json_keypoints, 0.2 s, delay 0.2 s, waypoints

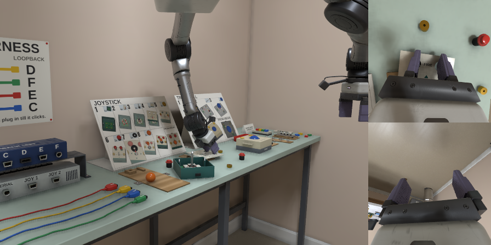R 537 87 247, 0 0 -100, 0 100 0, 94. L 149 514 36, 50 37 -78, 59 -81 0, 39. Base. Camera -45 -825 362, 5 99 -15, 100 -5 1
{"right": {"points": [537.0, 86.9, 367.2, 536.9, 29.8, 247.2, 537.1, 143.8, 247.2]}, "left": {"points": [88.4, 470.2, 129.7, 166.4, 490.3, 36.0, 131.4, 538.0, 35.7]}, "base": [0.0, 0.0, 0.000]}

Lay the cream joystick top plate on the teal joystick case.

{"right": {"points": [536.9, 87.0, 367.2, 536.9, 30.0, 247.2, 537.0, 144.0, 247.1]}, "left": {"points": [88.1, 470.5, 130.1, 162.0, 496.2, 36.4, 135.3, 532.6, 36.2]}, "base": [0.0, 0.0, 0.001]}
